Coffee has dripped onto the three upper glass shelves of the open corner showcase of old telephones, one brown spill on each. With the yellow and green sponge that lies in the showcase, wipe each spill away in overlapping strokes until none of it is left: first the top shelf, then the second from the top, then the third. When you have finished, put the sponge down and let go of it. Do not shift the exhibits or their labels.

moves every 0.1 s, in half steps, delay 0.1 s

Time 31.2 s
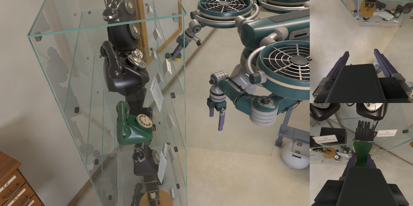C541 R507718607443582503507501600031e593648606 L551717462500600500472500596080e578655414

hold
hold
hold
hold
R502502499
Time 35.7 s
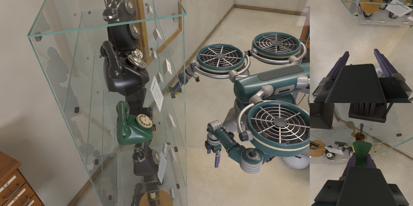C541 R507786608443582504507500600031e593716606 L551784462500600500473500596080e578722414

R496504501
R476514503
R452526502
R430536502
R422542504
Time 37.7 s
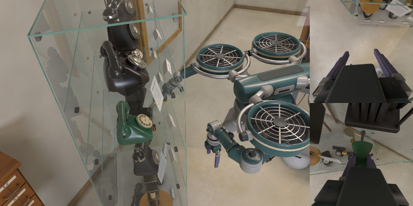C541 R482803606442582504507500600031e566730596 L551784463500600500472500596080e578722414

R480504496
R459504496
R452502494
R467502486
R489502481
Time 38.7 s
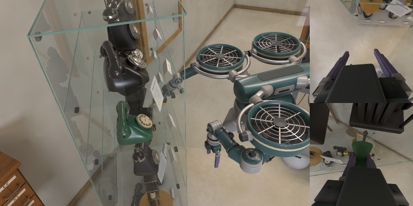C541 R482803602442582504507500600031e566730596 L551784462500600500472500596080e578722414

R537454484
R520454453500496500500
R507472417500492500500
R499488395500490500500
R494496389500490500500
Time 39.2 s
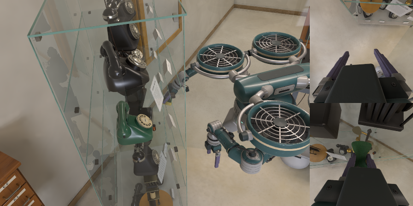C541 R489795593443582503504500600031e574725601 L551784462500600500472500596080e578722414

R492500390500490500500
R492504390500490500500e458512476
R488514404500492500500e453508470
R483526422498492501500e456516467
R479538455
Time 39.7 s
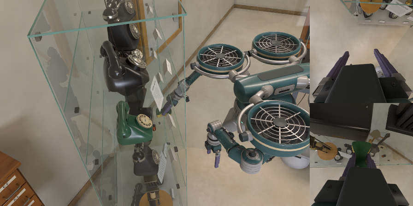C541 R487796564443582498496499600031e565728595 L551784462500600500473500596080e578722414

R483542483499498498500
R490526498
hold
hold
hold
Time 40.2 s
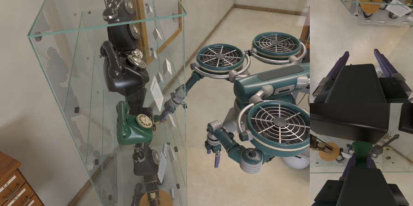C541 R484802558443582496493500600031e559731590 L551784462500600500473500596080e578722414

R501504502500500500540
R501502502500500500540
R501502502500500500540
R501502502500500500540
R500502503500500500540
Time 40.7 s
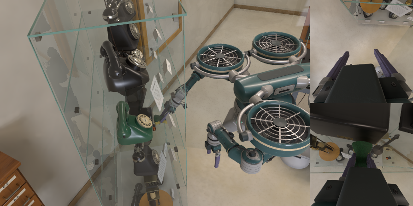C541 R484803558443582496493500600038e559732591 L551784462500600500472500596080e578722414

R498500501500500500529
R500500500
hold
hold
hold
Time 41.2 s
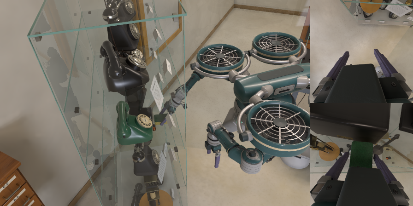C541 R484803558443582496493500600080e559732591 L551784462500600500472500596080e578722414

R507490502
R520470501
R539454503
R558448503
R576454505
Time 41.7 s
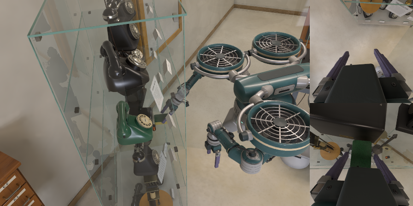C541 R488797559442582496493500600080e563729594 L551784462500600500473500596080e578722414

R587464506
R582476506
R568484505
R544490502
R521496500
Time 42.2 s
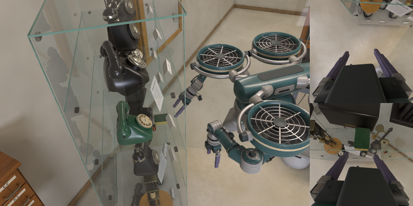C541 R508788560442582496493500600080e578723602 L551784462500600500472500596080e578722414

hold
hold
hold
hold
hold
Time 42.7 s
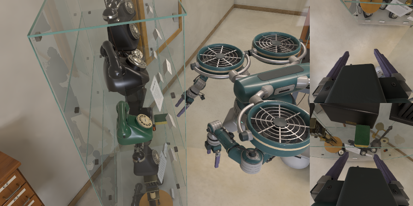C541 R511788560443582496493500600080e579722603 L551784462500600500473500596080e578722414

R498498501
hold
hold
hold
hold
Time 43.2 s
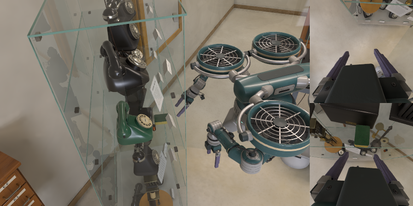C541 R510788560443582496493500600080e579722603 L551784462500600500473500596080e578722414

hold
hold
hold
hold
hold
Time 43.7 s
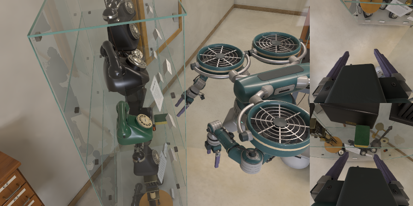C541 R510788560443582496493500600080e579722603 L551784462500600500472500596080e578722414

hold
hold
hold
hold
hold
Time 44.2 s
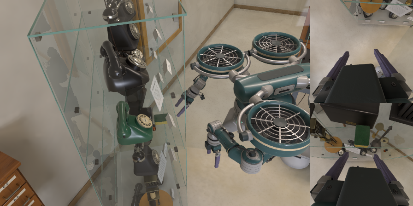C541 R510788560443582496493500600080e579722603 L551784462500600500472500596080e578722414

hold
